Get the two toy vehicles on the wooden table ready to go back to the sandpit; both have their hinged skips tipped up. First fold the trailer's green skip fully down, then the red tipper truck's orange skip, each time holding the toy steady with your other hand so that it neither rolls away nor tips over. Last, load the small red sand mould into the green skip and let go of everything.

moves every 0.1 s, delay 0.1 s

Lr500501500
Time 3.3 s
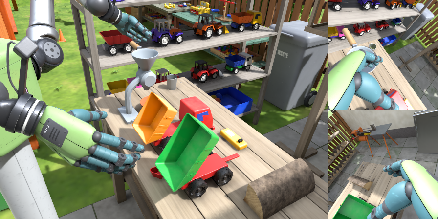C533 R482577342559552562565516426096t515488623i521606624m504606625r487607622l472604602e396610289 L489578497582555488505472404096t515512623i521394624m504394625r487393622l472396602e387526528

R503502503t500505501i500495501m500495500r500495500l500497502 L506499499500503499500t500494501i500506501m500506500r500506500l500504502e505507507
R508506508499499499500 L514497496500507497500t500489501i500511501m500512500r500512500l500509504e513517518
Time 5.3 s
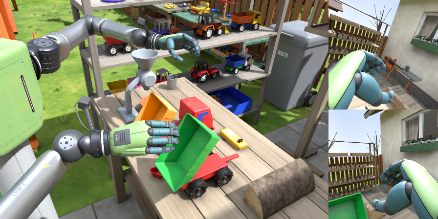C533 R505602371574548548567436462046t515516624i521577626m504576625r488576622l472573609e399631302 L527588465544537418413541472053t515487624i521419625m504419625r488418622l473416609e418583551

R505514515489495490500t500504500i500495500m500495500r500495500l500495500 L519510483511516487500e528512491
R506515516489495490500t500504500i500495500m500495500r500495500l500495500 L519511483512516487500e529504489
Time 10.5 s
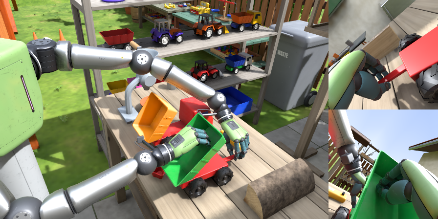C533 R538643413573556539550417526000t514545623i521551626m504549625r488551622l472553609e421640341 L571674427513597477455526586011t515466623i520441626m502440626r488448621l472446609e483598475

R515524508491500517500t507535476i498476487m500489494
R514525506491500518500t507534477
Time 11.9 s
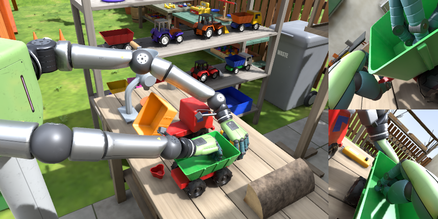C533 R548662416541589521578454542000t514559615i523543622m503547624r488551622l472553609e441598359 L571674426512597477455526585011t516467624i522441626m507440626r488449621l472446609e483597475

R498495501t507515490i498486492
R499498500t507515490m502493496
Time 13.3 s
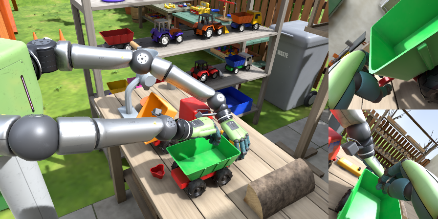C533 R542641415541589521577454544000t514558620i524547621m503549624r488551622l472553609e440584345 L571673426512597477455526585025t515474623i522434625m507433626r488441621l472438609e483597475

R474485503494491490500i502503502e491513469 L498475504t500516500i500484499m498483499r500480501l500479500
R473490505494490490500 L498464510500497499500t500517500i500484500m499483500r500483501l500481497
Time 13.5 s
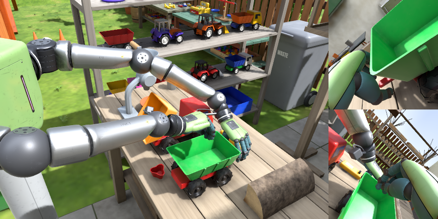C533 R537637415546587520571451550000t514557621i524548622m503549624r488551622l472553609e438587337 L571672426512597477455526585044t515482624i521424626m505423626r488428621l472425610e483595477

R473492505494490490500t495484505 L497460516500493498500t500517500i499483500m499483500r500481500l500484495
R475495505494490491500i501503501m500503501 L497467518498486497500t500517500i500483500m500483500r500480499l500486494
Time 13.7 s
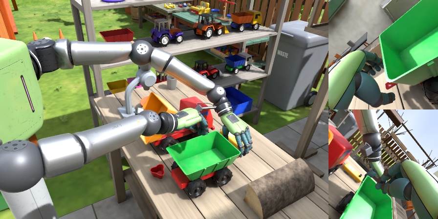C533 R531634416551584519564448557000t515556621i525549623m503549624r488551622l472553609e436589331 L570664428513596477454526585066t515493624i522413625m505412625r488416622l472411609e483587481

R476496505494491491500 L498478519498480497500t500512499i500489499r500487499
R477497505494491490500i502503501 L498487518497476497500t500507499i500494499r500491499l500494497
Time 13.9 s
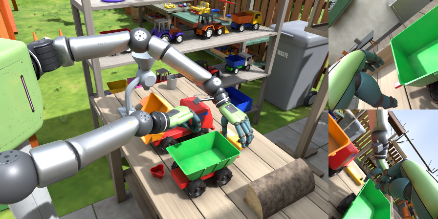C533 R526632417556581519556447564000t515555622i525549623m503549624r488551622l472553609e434591327 L570656432518596478446529579089t515504624i521401625m504400626r488403622l472403606e481579489

R477497505495490490500 L497490517497475497500r500496500l500497498
R477498506494490491500 L497492517497476497500
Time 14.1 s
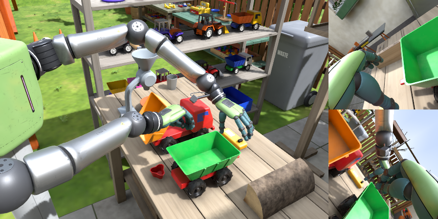C533 R521631418561577519547446570000t515555622i525549623m503549624r488551622l472553609e432593324 L570653436524595479434531568096t515511623i521395625m504395626r488396621l472398604e478574496

R478499506494491491500t494486503 L497494516496476497500e488511530
R479500506494491491500i501502501 L497495516496476497500e487527533
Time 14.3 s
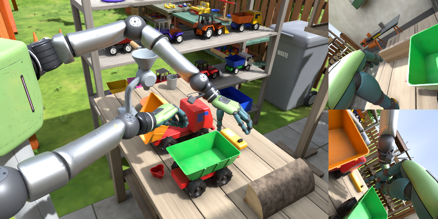C533 R516631420565574520538446576000t515554622i526550623m504548624r488551622l472553609e431595321 L569651440530594482423535554096t515511623i521395624m505395626r488394622l473399604e476572501

R479500507494490490500 L497496517496475498500e488532529
R479500507494490490500t494490502i501501500m499502501 L497494516495476497500
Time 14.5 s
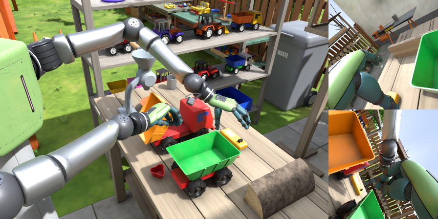C533 R512630421568570521529448580000t515554622i526550623m504548624r488551622l472553609e430596319 L569650443535593485416538538096t515511623i521395624m505395626r488394622l473399604e473578509

R479501507494490490500i501500500 L496494515495475497500
R480501507494491491500 L495493513494476497500
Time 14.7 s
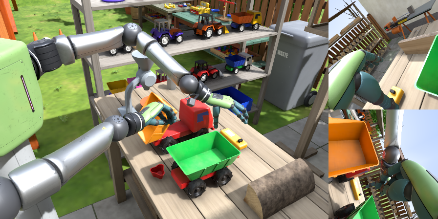C533 R507630423572566523519450584000t515553621i526550623m503548623r488551622l472553609e428597318 L568649446539591488411541521096t515511623i521395624m505395626r488394622l473399604e471583513

R479501508494491491500 L493492510494476497500
R479501510494491490500t495491503i500501501 L491491510494476499500
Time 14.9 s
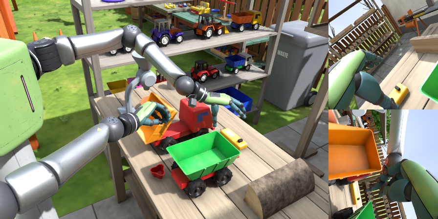C533 R503630424575562525509453588000t515553621i527549623m503547623r488551622l472553609e428598316 L567647449543590492410543503096t515511623i521395624m505395626r488394622l473399604e470585514

R480502510494491490500 L491489508494476502500e505493491
R480503510494490491500m499504502 L491488507494476505500e507489488
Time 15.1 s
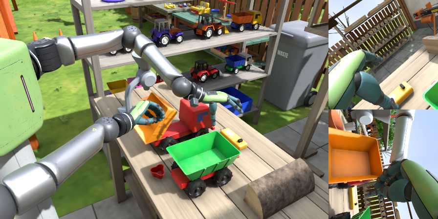C533 R499630426577557528500457590000t515552621i527549623m503547623r488551622l472553609e427599316 L565645452545589495412544484096t515511623i521395624m505395626r488394622l473399604e470586514

R480504512494490491500 L491486507495477507500e507489487
R481505514494491490500 L492486510497477510500
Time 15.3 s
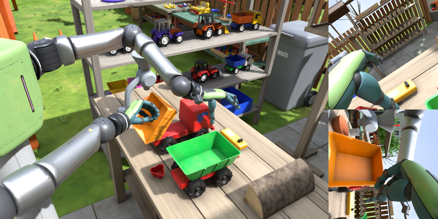C533 R494631429579553531490461592000t515552621i527550624m503547623r488551622l472553609e427599315 L563642454543590499415540467096t515511623i521395624m505395626r488394622l473399604e472583511

R481505516494491490500 L494485512498478511500
R481506517494491490500 L494486514499478512500
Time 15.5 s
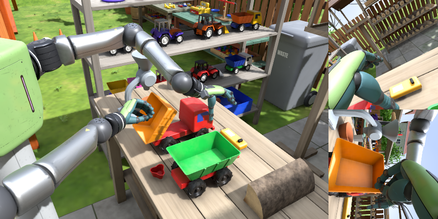C533 R490632432581548534481467592000t514552621i527550624m503547623r488551622l472553609e427600316 L561639456537593503420534451096t515511623i521395624m505395626r488394622l473399604e473581509

R481507520494490491500 L494488517499478513500
R485510523494491492500 L493495517500480512500
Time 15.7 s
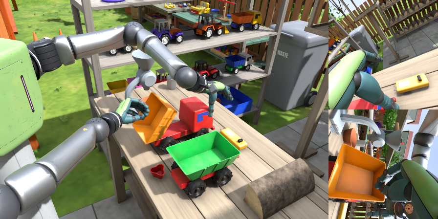C533 R486633436582544537473473592000t514552621i527550624m503547623r488551622l472553609e428600317 L560636459528596508426527438096t515511623i521395624m505395626r488394622l473399604e475579506

R491511523495492492500 L491502517501481510500
R498511518497495495500 L491509513502485507500
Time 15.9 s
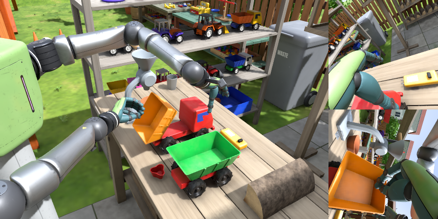C533 R483634441582540541465479591000t514552621i527550624m503547623r488551622l472553609e429601320 L558635463518598511435520427096t515511623i521395624m505395626r488394622l473399604e476578503

R503509512498498498500 L493513508501488504500
R504505506i499500500 L496510503
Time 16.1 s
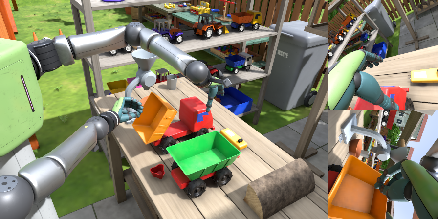C533 R482637445582538543460483590000t514552621i527550624m503547623r488551622l472553609e431602324 L555637467511598514443518420096t515511623i521395624m505395626r488394622l473399604e477579501

L498504501500498500500
L500500500
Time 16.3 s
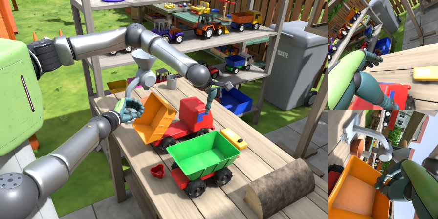C533 R483638447582538543460484590000t514552622i526549624m503547623r488551622l472553609e432603325 L554639467509599514447517417096t515511623i521395624m505395626r488394622l473399604e477580500

hold
R501500501 L500501500
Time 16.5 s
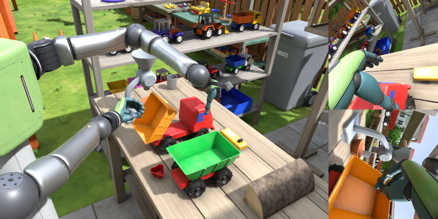C533 R483638447582538543460484590000t514552622i526550624m503547623r488551622l472553609e432603325 L554639467509598515448517417096t515511623i521395624m505395625r488394622l473399604e477580500

R511505507 L498508501
R522511513 L496517502
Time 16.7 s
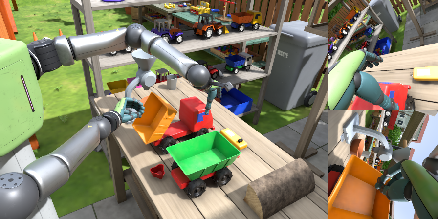C533 R483638447582538543460484590000t514552622i526550624m503547623r488551622l472553609e432603326 L554639467509598515448517417096t515511623i521395624m505395626r488394622l473399604e477580500

R529515517i501500500 L495522503500501500500
R529516517500501499500 L493523503
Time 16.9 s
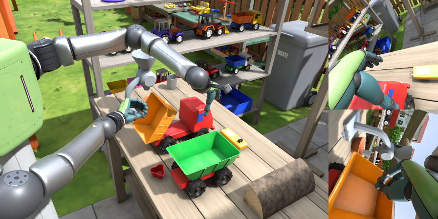C533 R488640450582538543460484590000t514552622i526550624m503547623r488551622l472553609e433605329 L554643468509598515448517417096t515511623i521395624m505395625r488394622l473399604e477581500

R524513514 L494518502
R517509509 L496513501
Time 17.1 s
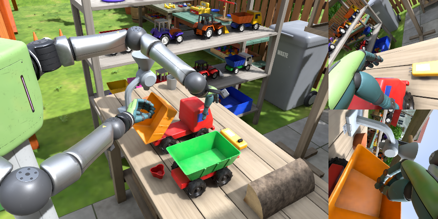C533 R494644453582538543460484590000t514552622i526549623m503547623r488551622l472553609e434609335 L552648468510598514447517417096t515511623i521395624m505395625r488394622l473399604e477583501

R510505504 L497507500
hold
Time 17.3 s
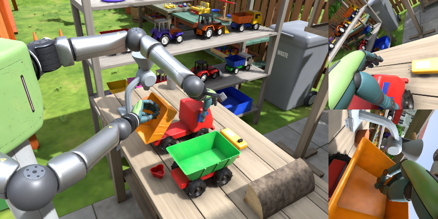C533 R498646455582537543460484590000t514552622i527549623m503547623r488551622l472553609e435611339 L551651469510598514447517417096t515511623i521395624m505395626r488394622l473399604e477584502

R500500500i499500500
hold
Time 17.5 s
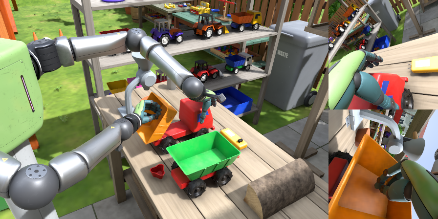C533 R499646456582537543460484590000t514552622i527549623m503547623r488551622l472553609e435611339 L551651469510598514447517417096t515511623i521395624m505395625r488394622l473399604e477585502

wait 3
R500499500501500500500
Rt495491502
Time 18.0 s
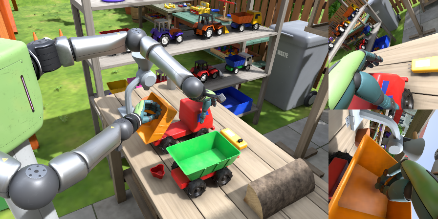C533 R499646456583537542460484591000t514552622i526550624m503547623r488551622l472553609e435611340 L551651469510598514447517417096t515511623i521395624m505395626r488394622l473399604e477585502

Rm499504502
Re499504500
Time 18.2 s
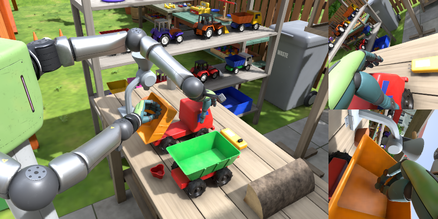C533 R499646456583537543460484590000t514552621i526550624m503547623r488551622l472553609e435612339 L551651469510598514447517417096t515511623i521395624m505395626r488394622l473399604e477585502

hold
Re498505500
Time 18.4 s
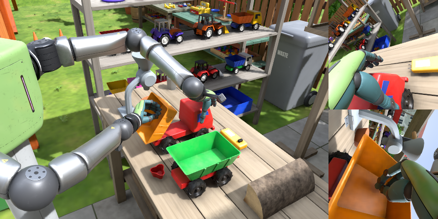C533 R499646456582537543460484590000t514552621i526549623m503547623r488551622l472553609e435612339 L551651469510598514447517417096t515511623i521395624m505395625r488394622l473399604e477585502

R501499500
hold
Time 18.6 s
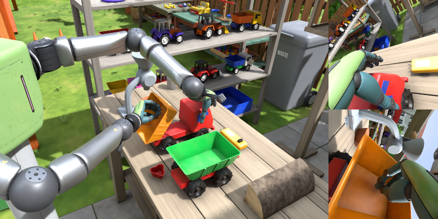C533 R499646456582537543460484590000t514552621i526549623m503547623r488551622l472553609e434613339 L551651469510598514447517417096t515511623i521395624m505395625r488394622l473399604e477585502

Re498506500
Ri501501500
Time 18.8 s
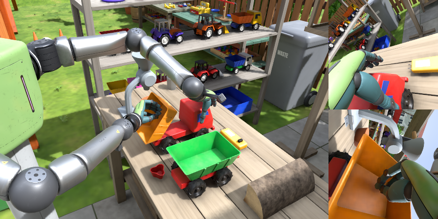C533 R499646456582537543460484590000t514552621i526549623m503547623r488551622l472553609e434613339 L551651469510598514447517417096t515511623i521395624m505395626r488394622l473399604e477585502

R500500500
Re496511500
